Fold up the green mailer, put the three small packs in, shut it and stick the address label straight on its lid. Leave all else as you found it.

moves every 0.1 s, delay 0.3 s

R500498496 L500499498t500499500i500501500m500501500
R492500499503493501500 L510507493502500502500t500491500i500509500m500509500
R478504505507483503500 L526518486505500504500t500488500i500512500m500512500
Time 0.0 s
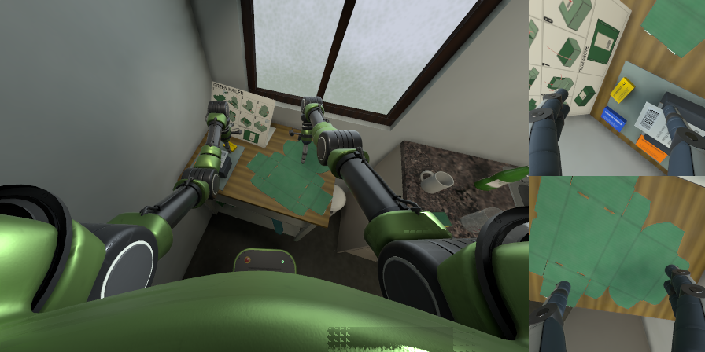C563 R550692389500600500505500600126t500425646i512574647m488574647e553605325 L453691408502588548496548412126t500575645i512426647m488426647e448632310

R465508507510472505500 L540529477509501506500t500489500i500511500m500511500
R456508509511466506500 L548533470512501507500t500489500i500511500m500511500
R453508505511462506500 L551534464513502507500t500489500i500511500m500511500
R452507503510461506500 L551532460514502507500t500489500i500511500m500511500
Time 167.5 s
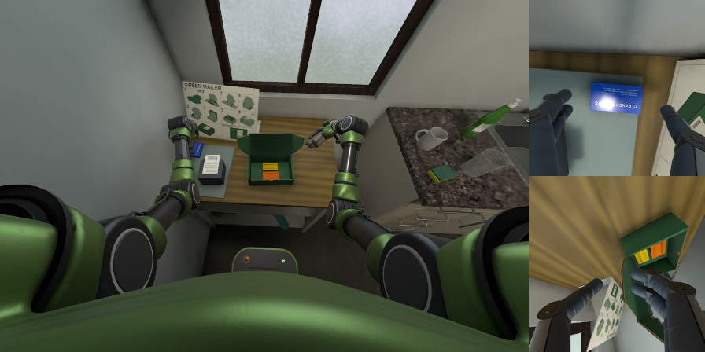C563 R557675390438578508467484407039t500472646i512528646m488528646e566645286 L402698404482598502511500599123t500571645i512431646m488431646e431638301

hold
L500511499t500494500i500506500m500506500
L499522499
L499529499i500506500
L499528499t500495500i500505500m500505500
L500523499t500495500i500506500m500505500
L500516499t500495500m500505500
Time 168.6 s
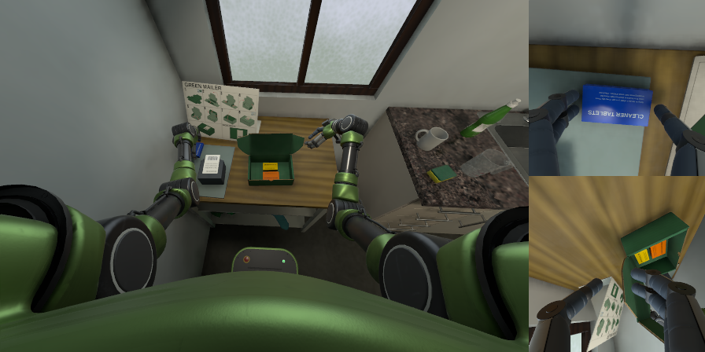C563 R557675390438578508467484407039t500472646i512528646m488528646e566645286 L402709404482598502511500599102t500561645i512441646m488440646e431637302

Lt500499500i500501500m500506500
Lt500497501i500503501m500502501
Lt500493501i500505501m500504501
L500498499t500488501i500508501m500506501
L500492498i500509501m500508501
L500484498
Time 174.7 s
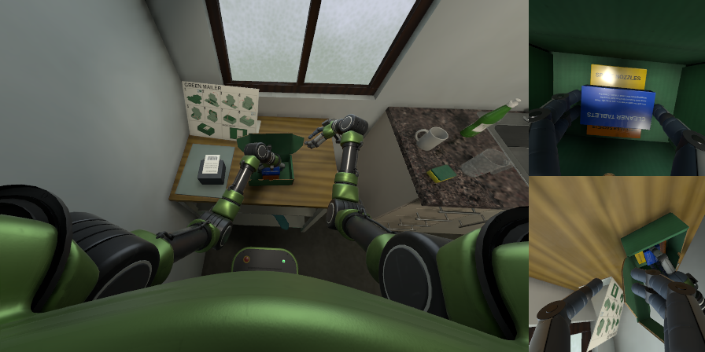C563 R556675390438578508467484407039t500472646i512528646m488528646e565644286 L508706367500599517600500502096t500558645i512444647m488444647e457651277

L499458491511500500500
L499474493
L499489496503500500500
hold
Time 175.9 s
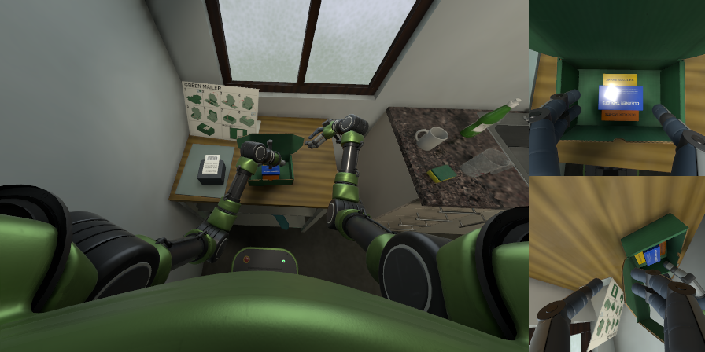C563 R557675390438578508467483407039t500472646i512528646m488528646e565644286 L506687363498592540599506491094t500556646i512445647m488445647e454653268

L467490492536534520500t500488500i500511500m500512500
L468491494536534521500t500488500i500511500m500512500
L469493497535534522500t500488500i500512500m500512500
L469494498535534523500t500495500i500511500m500505500
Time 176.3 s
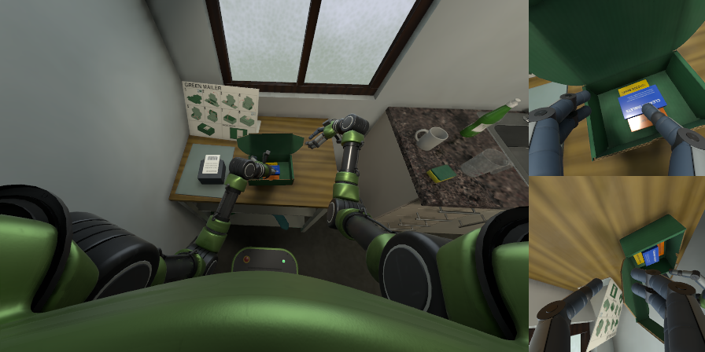C563 R557675390438578507467483407039t500472646i512528646m488528646e566644287 L496684361504570571588531464067t500542646i512457647m488459647e447656252

L468495500534534524500t500495500i500505500m500505500
L468495501533534525500i500501499
L467496502533533526500t500494499i500503499m500505499
L467496503532533526500t500498500m500502500
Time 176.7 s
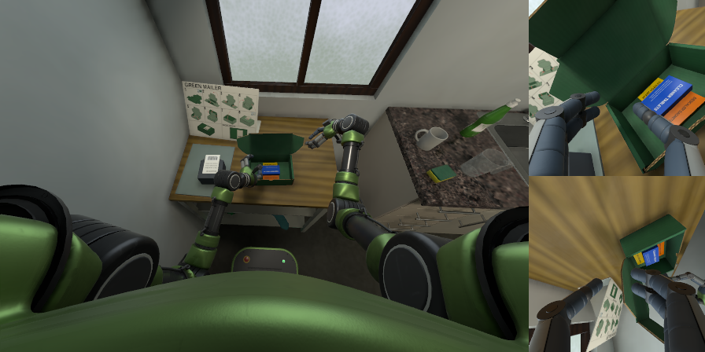C563 R557675390438578507467483407039t500472646i512528646m488528646e566644287 L487681361521542588562564455044t500531646i512470647m488469647e442656238

L466496504531533528500t500501500i500502500
L466495505530533529500t500502500
L467495505529534530500
L468494507529534530500
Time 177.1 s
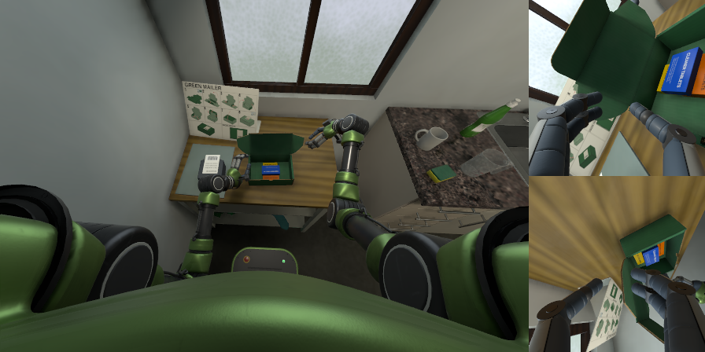C563 R557675390438578507467483407039t500472646i512528646m488528646e566644287 L477679363545520587526590466037t500527645i512472646m488473646e444655233

L470494509528534531500
L473495511527533532500
L477494514526533533500
L480495517525533534500
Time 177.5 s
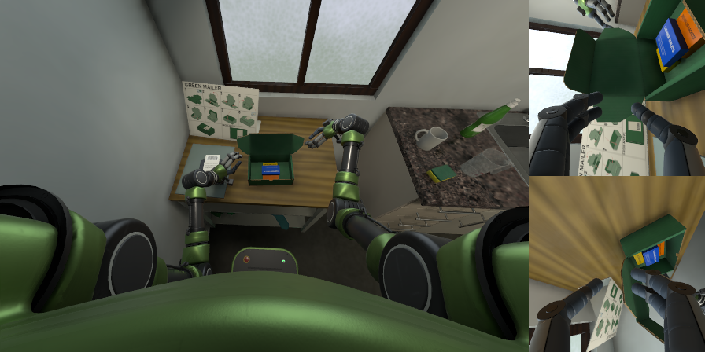C563 R557675390438578507467483407039t500472646i512528646m488528646e566644287 L468677365569512572489599494039t500529645i512472646m488472647e446656239

L484495520524533534500
L487495523523533535500
L491495526522533536500
L495495529521533536500
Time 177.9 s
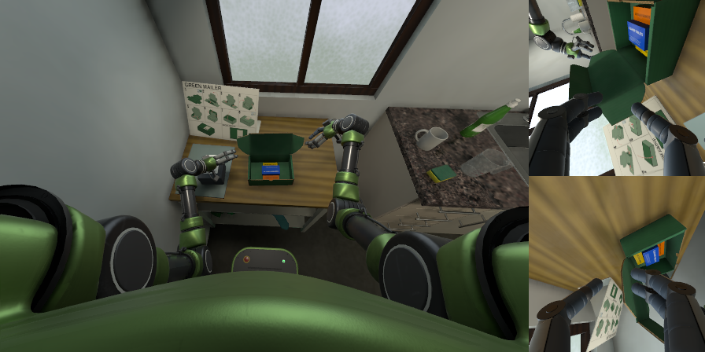C563 R557675390438578507467483407039t500472646i512528646m488528646e566644287 L461676369585522549460587530039t500529645i512472646m488472647e444656251

L498495532520532537500
L501495533520532537500
L503495533519532538500
L503495531517531537500
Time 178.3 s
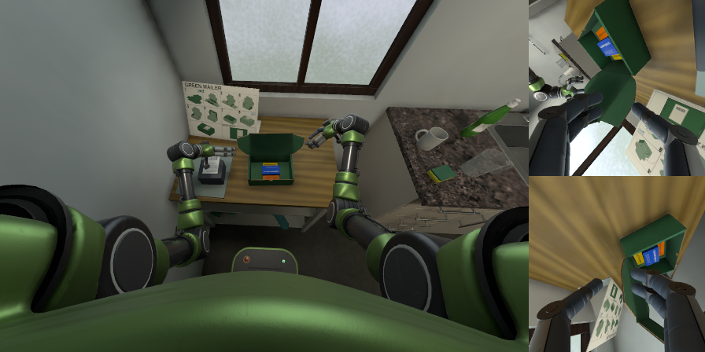C563 R557675390438578507467483407039t500472646i512528646m488528646e566644287 L459675376585545526450558564039t500529645i512472646m488472647e440654266

L502496523512522528500
hold
L500498505503505507500
R500499498 L500499500
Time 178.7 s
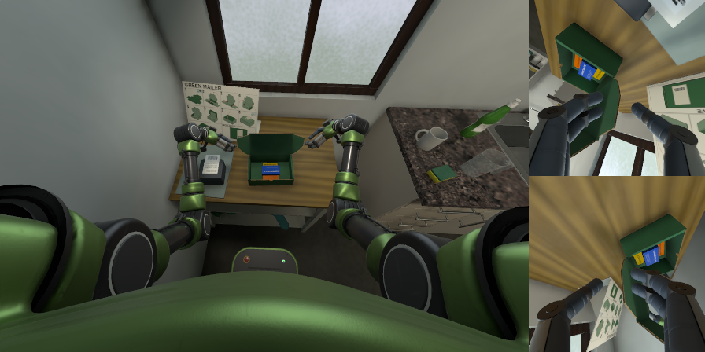C563 R557675390438578507467483407039t500472646i512528646m488528646e566644287 L459675386568573511460524588039t500529645i512472646m488472647e440650279

hold
hold
R487500499t500504500i500496500m500496500 L512500499t500496500i500504500m500505500
R475500499t500505500 L525499500
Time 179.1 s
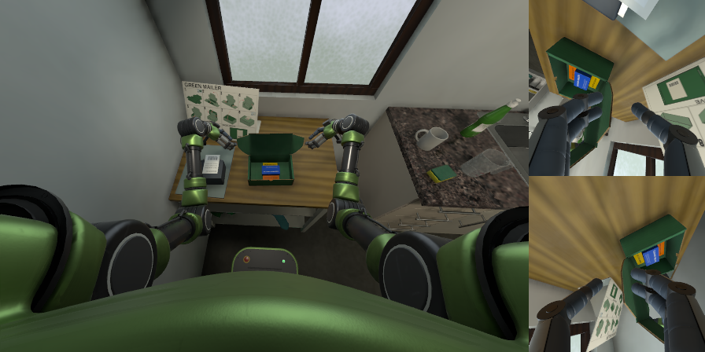C563 R557675390438578507467483407039t500472646i512528646m488528646e566644287 L459675388561578509464517592039t500529645i512472646m488472647e441649283

R464499498t500505500i500496500m500495500 L535499500t500496500i500504500m500505500
R462499498t500505500i500496500m500495500 L537499500t500496500i500504500m500505500
R471499498t500505500i500496500m500496500 L528499499t500496500i500504500m500505500
R482499498t500505500i500496500m500496500 Lt500496500i500504500m500505500
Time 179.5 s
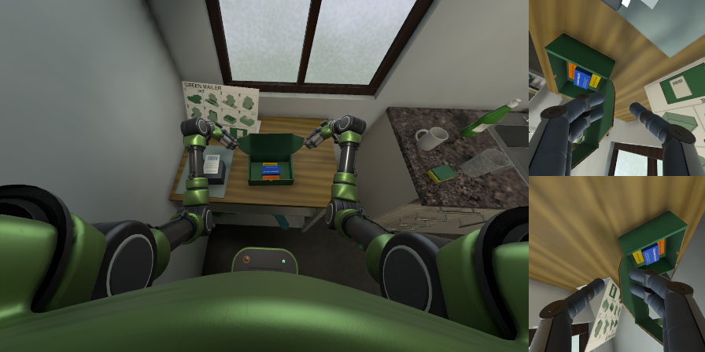C563 R553675390438578507467483407032t500475646i512525646m488525646e565645286 L463675389561579509464517592033t500526645i512475646m488476647e441649283

Rt500505500i500496500m500496500 Lt500496500i500504500m500506500
Rt500505500i500496500m500496500 Lt500496500i500504500m500505500
Rt500505500i500496500m500496500 Lt500496500i500504500m500506500
Rt500505500i500496500m500496500 Lt500496500i500504500m500506499
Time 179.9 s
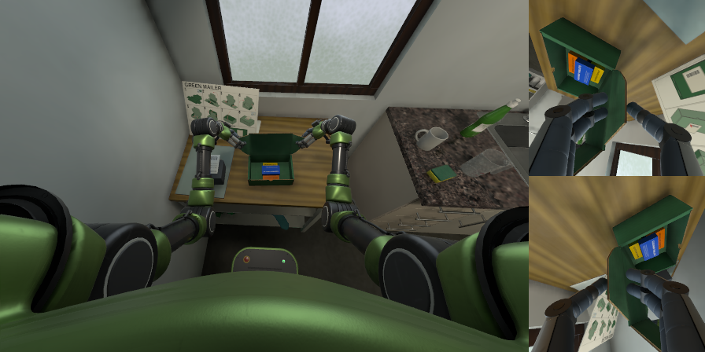C563 R545675389438578507467483407023t500481646i512521646m488520646e562646285 L471675389561579509464517592024t500522645i512479646m488481647e444649283

Rt500505500i500496500m500496500 Lt500496500i500504500m500506499
Rt500505500i500496500m500496500 Lt500496500i500504500m500505500
Rt500505500i500496500m500495500 Lt500496500i500504500m500502500
Rt500506500i500496500m500495500 Lt500496500i500504500m500499500
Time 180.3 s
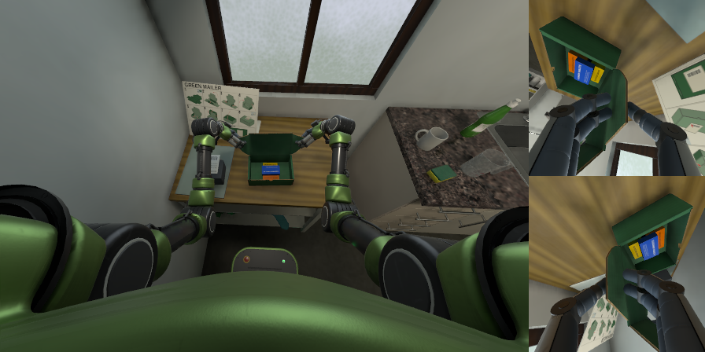C563 R544675389438578507467483407012t500486646i512516646m488516646e561646285 L472675389561578509464517592014t500517645i512484646m488488647e444649283

Rt500501500i500496500m500495500 Lt500496500i500504500
Ri500496501m500501500 Lt500501500i500504500
Ri500496500m500500499 Li500505500
R500499498500502500500i500495500 L501499498500499500500i500505500
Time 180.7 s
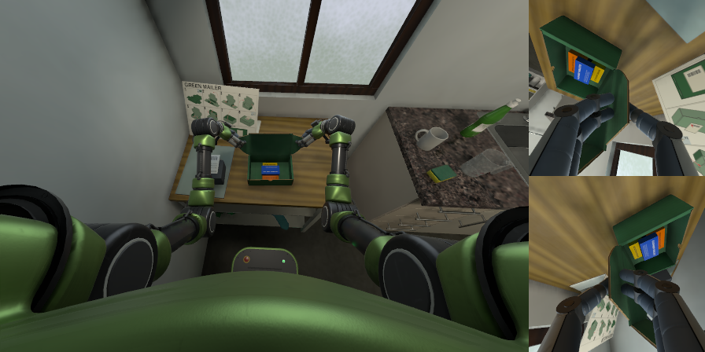C563 R544675389438578507467483407004t500491646i512512646m488512647e561646285 L472675389561578509464517592007t500513645i512488646m488489647e444649283

R499499494500507499500t500504498i500498499m500497499 L502499494500494501500i500505500
R498498489500513498500t500509496i500495498m500492498 L503498489500487502500t500496499i500501499m500503499
R497497484501518498500t500514493i500492496m500488496 L503497484501482502500t500490496i500504497m500507497
R496496482501521498500t500515493i500491495m500487495 L504496482501479502500t500501500i500501500m500505500
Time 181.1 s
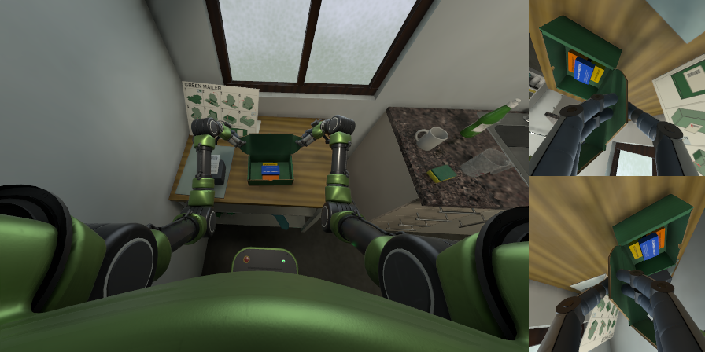C563 R544675389438578508467483407003t500490646i512507647m488513647e561646285 L472675389561578510464517592006t500514645i512493647m488488647e445649283

R494497481502522498500 L506497481502478502500t500499499i500501500m500502499
R492498482503522498500i500492496 L508498481503478502500t500494498i500504499m500506498
R491499482504523499500i500493497 L509499481504478501500t500485494i500509496m500508496
R490499482505523499500 L510499482505478501500t500484493i500509496
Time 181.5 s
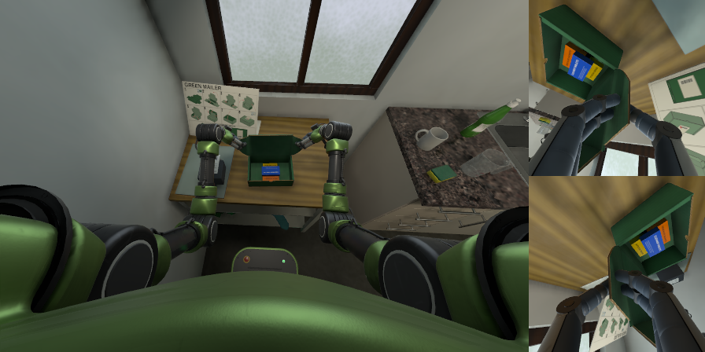C563 R544674385442580519450484415000t500492645i512505645m488511646e559649278 L472674385557580521447516584003t500513645i512496645m488490646e446652277

R490499483505522501500 L511499484505478499500i500506497
R489499485505522502500 L512500485505478497500
R489500487504521504500 L512501487504479496500
R488502488504521505500i500490496m500492497 L512501488504479496500i500506497
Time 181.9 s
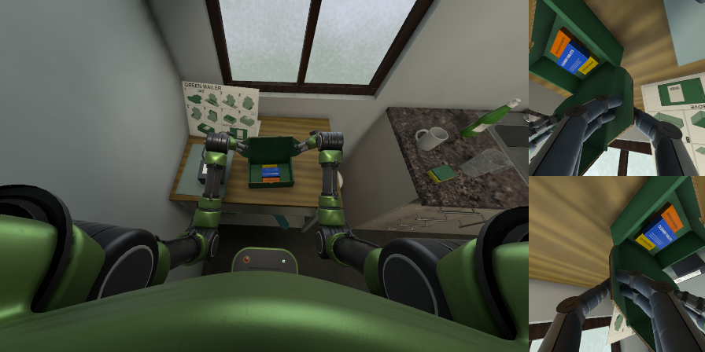C563 R542674381450579535431488429000t500492645i512506645m488509646e556653267 L474674380548580536429512569000t500512644i512499644m488492645e448654267

R489502488504521505500 L511501489504479496500
R489503488504521505500 L511501489504479495500
R489503488506521506500 L512502489506479494500
R488505489508520507500i500488494m500494497 L512504489508480493500
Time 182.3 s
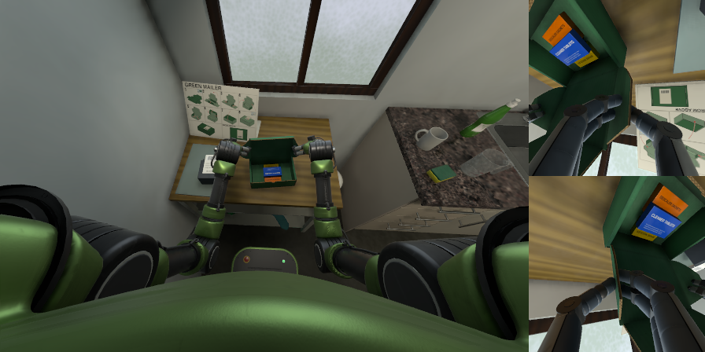C563 R539674377457576549417488446000t500492645i512508646m488507646e554655259 L477674376541576550415512552000t500512644i512499644m488492645e448655260

R488506489509520508500 L513505489510480492500
R488506489510520508500 L513506489511480492500
R488506489510520508500 L513506490511480492500
R488507489511519508500 L512507490511481492500t500488495i500509496
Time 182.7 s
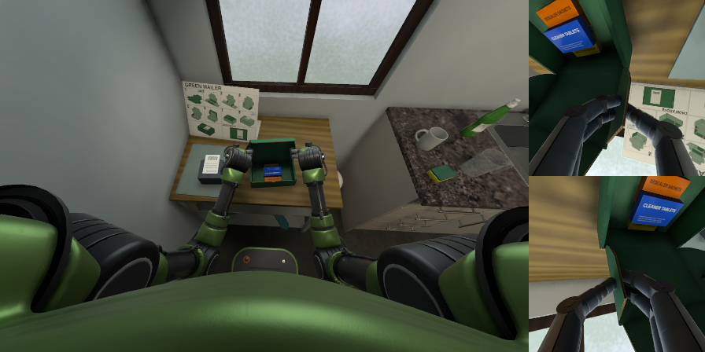C562 R537675374466570563407486465000t500493645i512508647m488507646e554656252 L480675373533570563407514533000t500511644i512498644m488492645e448656255

R491510487515514506500t500513494i500486493 L509510488515486494500
R494513485519508504500 L506513485519492496500
R496515483522503502500 L503516483522497498500
R497516482523500501500 L502517482523500499500
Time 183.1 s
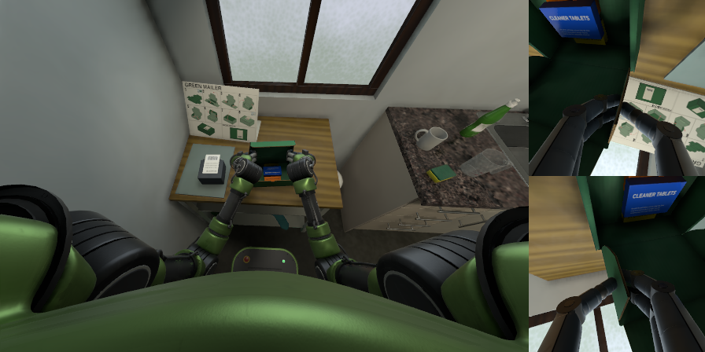C562 R534676372475560576403480484000t500493644i512509647m488507646e554656246 L483676371523560577403519514000t500511643i512497645m488493645e447656251

R497516484522499501500 L502517484522501500500
R497516486520498501500 L502517487520501500500
R497515488518498501500 L502517489518501500500t500489496i500511495m500505498
R498515489517498500500 L502517489517501500500
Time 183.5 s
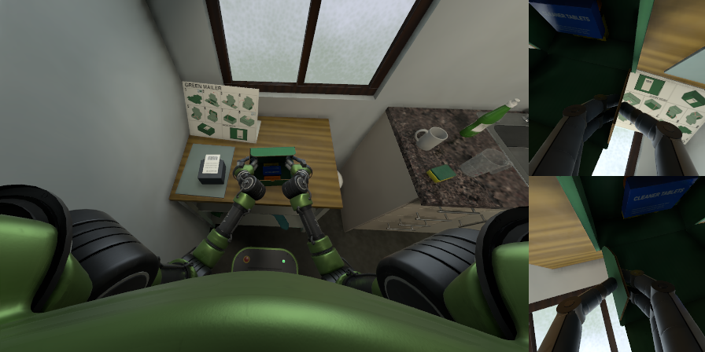C562 R534680367479541589403482485000t500493644i512508647m488508646e558656236 L483680367520540589403519513000t500510643i512497645m488493645e442656244

R498515491517498499500t500512495i500485493 L501517490517502501500
R499516491517497499500 L500518491517502502500
R499516492518497498500 L499519492517503502500
R500516492517497498500 L499519493516503502500
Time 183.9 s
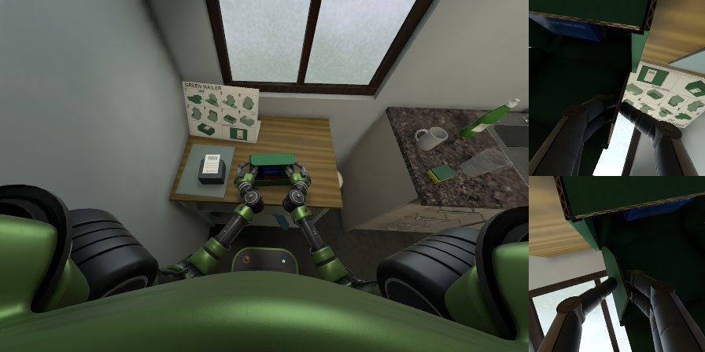C562 R534684364478523595403485481000t500493644i512509647m488508646e561655229 L483684363520522595403515517000t500510644i512497645m488493645e438656239

R499512494513497499500 L500515494512503502500t500490496i500512493
hold
R498503499
hold
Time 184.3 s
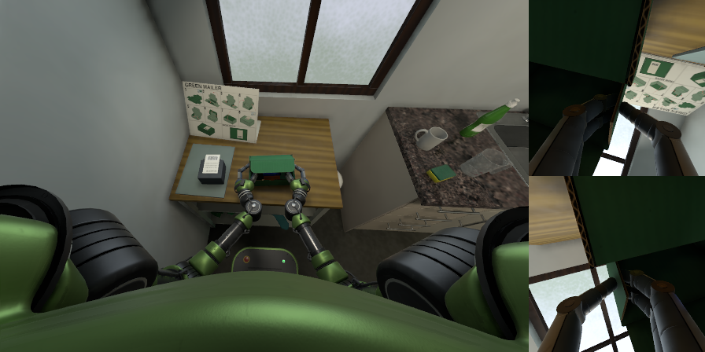C562 R534688362476506597403490477000t500493644i512508646m488508646e561655228 L483688361522505597403510521000t500510644i512496645m488493645e438656239

hold
hold
Rt500509497i500489495m500495498
Rt500503499i500496498m500498499 Li500513493m500504499
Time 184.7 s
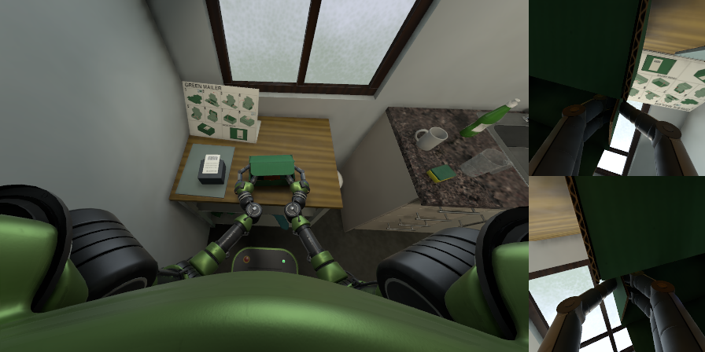C562 R534690361475501597404491475000t500493644i512508646m488508646e561655228 L483689360523501597403508523000t500510644i512497645m488493645e438656239

Rt500499500i500501500m500501500
Rt500498500i500502500m500502500
Rt500497500i500503500m500504500
Rt500496500i500504500m500505500
Rt500487500i500512500m500512501
Rt500476500i500519500m500520501
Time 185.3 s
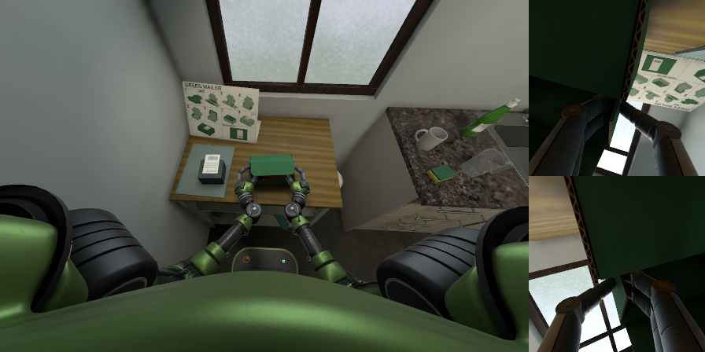C562 R534690361475501597404491475002t500491645i512510647m488509646e561655228 L483689360523501597403508523000t500510644i512496645m488493645e438656239

Rt500471498i500521500m500520500 Li500514492m500504498
Rm500515500
Rt500494500
Rt500503501
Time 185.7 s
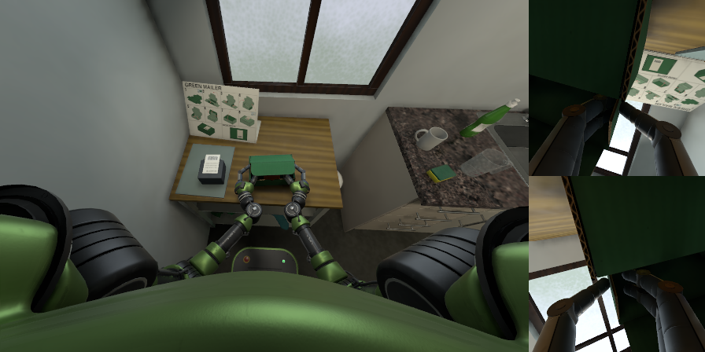C562 R534690361474501597404491475024t500478646i512519647m488519647e561655229 L483689361523501597403508523000t500510644i512496645m488493646e438656239

hold
Rt500504501
R500500497
R503499487
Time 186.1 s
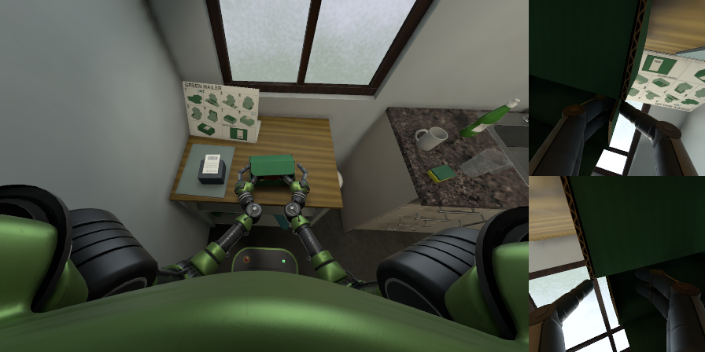C562 R534690361474501597404491475056t500461645i512534647m488534647e561655229 L483689361523501597403508523000t500510644i512496645m488493645e438656239

R506499475
R509499465
R514498462 Lt500491496i500515491
R531495470500500499500
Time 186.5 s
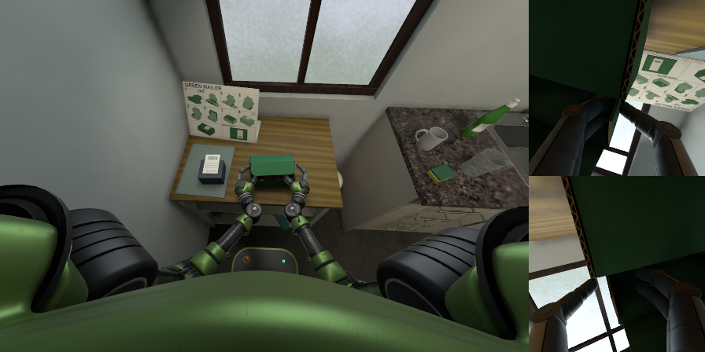C562 R534690360474501597404491475052t500465646i512534647m488534647e561655228 L483689360523501597403509523000t500510644i512496645m488493645e438656239

R548489481499501497500
R547479492493505491500
R535469499486508484500
R519460504479510479500
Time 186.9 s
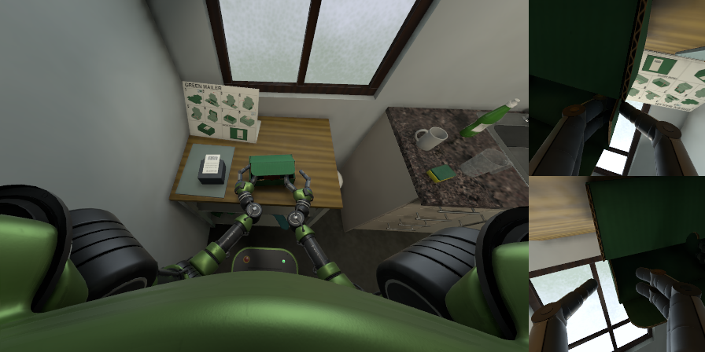C562 R538689350474502597404492475052t500465646i512534647m488534647e565653219 L483689361523501597403508523000t500510644i512497645m488493645e438656239

R507454507474508477500
R499451509470505478500
R490453509466500478500
R481458509462495479500
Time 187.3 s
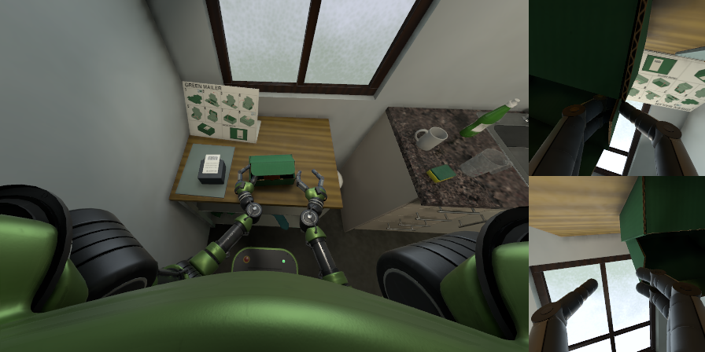C562 R551682349482515597402502481052t500465646i512534647m488534647e563650211 L483689361523501597403508523000t500510644i512497645m488493645e438656239

R469469507459489480500
R459480506459483481500
R452491504460477482500
R450496504463472483500 Lt500491497i500516491
